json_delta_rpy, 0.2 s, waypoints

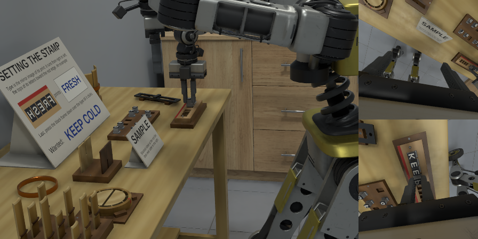R 306 -439 837, 0 0 -100, -96 29 0, 14. L 397 -74 1058, 0 0 -100, 0 -100 0, 110. Base. Camera 384 1370 1427, -2 -94 -34, -100 4 -6

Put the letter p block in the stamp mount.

{"right": {"position": {"x": 0.0, "y": 0.0, "z": -8.0}, "rotation": {"roll": -0.1, "pitch": 0.0, "yaw": 0.0}, "grip": 0.09}, "left": {"position": {"x": 0.1, "y": 0.0, "z": -0.1}}, "base": {"forward": -0.3, "left": 0.0, "turn_left": 0.0}}
